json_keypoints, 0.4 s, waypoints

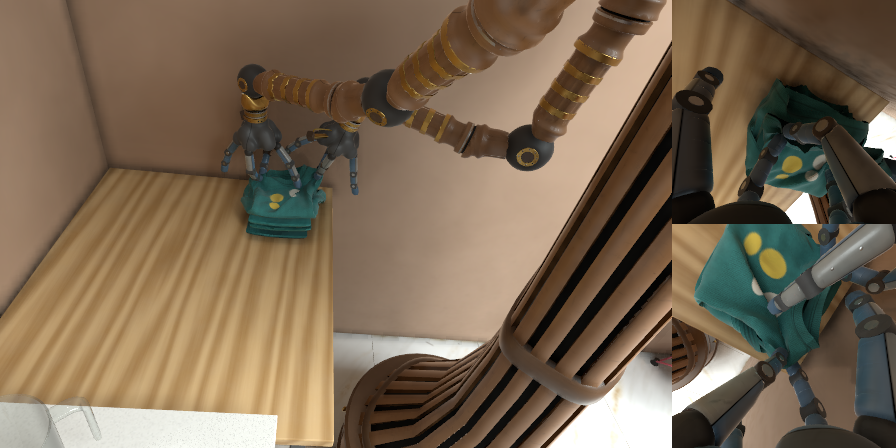R 631 -43 126, 32 15 -94, 52 -85 4, 0, tips 0 -6 182, 116 0 177, 0 13 183, -123 0 175. L 751 79 106, -6 -4 -100, 39 -92 1, 0, tips 0 11 175, 115 0 177, 0 -8 173, -116 0 177. Camera -48 805 827, 44 -64 -63, -76 -64 12
{"right": {"points": [593.4, -61.4, 238.8, 626.1, -34.7, 126.0, 636.6, -51.8, 126.8], "thumb": [0.0, -6.2, 182.0], "index": [116.0, 0.1, 176.8], "middle": [0.1, 12.9, 182.7], "ring": [-122.7, 0.0, 174.9]}, "left": {"points": [758.0, 83.5, 225.3, 755.2, 69.9, 105.7, 747.2, 88.4, 105.4], "thumb": [0.0, 11.3, 175.2], "index": [115.4, -0.1, 176.9], "middle": [-0.5, -8.4, 173.2], "ring": [-116.0, 0.1, 176.6]}}

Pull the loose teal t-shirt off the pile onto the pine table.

{"right": {"points": [530.0, 27.6, 306.1, 561.9, 51.6, 192.6, 575.1, 36.8, 194.9], "thumb": [0.0, 13.4, 172.1], "index": [116.4, 0.1, 176.6], "middle": [-0.1, -14.4, 166.4], "ring": [-128.8, 0.0, 170.6]}, "left": {"points": [691.4, 178.0, 306.2, 699.3, 153.6, 188.6, 693.8, 173.1, 185.9], "thumb": [0.0, 6.3, 172.3], "index": [115.5, -0.1, 176.9], "middle": [-0.5, -1.3, 169.0], "ring": [-115.6, 0.1, 176.8]}}
